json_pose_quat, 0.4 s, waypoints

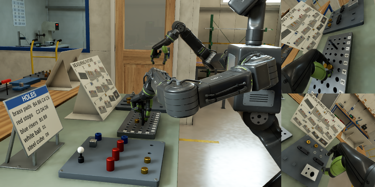R 432 -405 222, 0 0 -100, 100 9 0, 28, tips 15 17 124, 15 76 125, 6 44 75, -10 40 66, -21 39 60. L 450 36 28, 0 0 -100, -67 74 0, 6, tips 16 -32 124, 15 -62 125, 7 -45 63, -10 -43 56, -22 -42 51. Base. Camera 296 1172 399, 14 -96 -22, -99 -15 2
{"right": {"position": [0.432, -0.405, 0.222], "rotation": [0.000, -0.675, -0.738, -0.003], "gripper": 0.028, "thumb": [0.015, 0.017, 0.124], "index": [0.015, 0.076, 0.125], "middle": [0.006, 0.044, 0.075], "ring": [-0.010, 0.040, 0.066], "little": [-0.021, 0.039, 0.060]}, "left": {"position": [0.450, 0.036, 0.028], "rotation": [0.000, 0.359, -0.933, 0.001], "gripper": 0.006, "thumb": [0.016, -0.032, 0.124], "index": [0.015, -0.062, 0.125], "middle": [0.007, -0.045, 0.063], "ring": [-0.010, -0.043, 0.056], "little": [-0.022, -0.042, 0.051]}, "base": [0.000, 0.000, 0.000]}

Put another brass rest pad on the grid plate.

{"right": {"gripper": 0.029, "thumb": [0.015, 0.017, 0.125], "ring": [-0.010, 0.040, 0.065]}, "left": {"position": [0.450, 0.036, 0.018], "gripper": 0.000, "thumb": [0.017, -0.047, 0.119], "index": [0.017, -0.047, 0.119], "little": [-0.021, -0.041, 0.052]}}
